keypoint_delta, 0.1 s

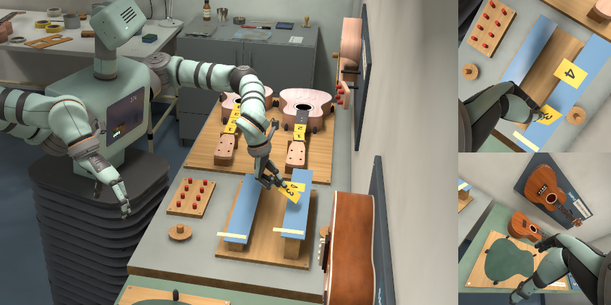R -239 648 930, 0 100 0, 76 0 -65, 81, tips 13 -10 103, 18 89 104, 3 90 105. L 158 794 1236, 76 58 -29, 54 -82 -20, 0, tips 12 -34 105, 14 -43 105, 5 -37 59. Base. Camera 934, 1 49 87, 100 -2 0

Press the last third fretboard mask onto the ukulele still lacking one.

R501500501499500499499500499 L519492564485506476486505480t500494498i500503499m500500500 B500500500
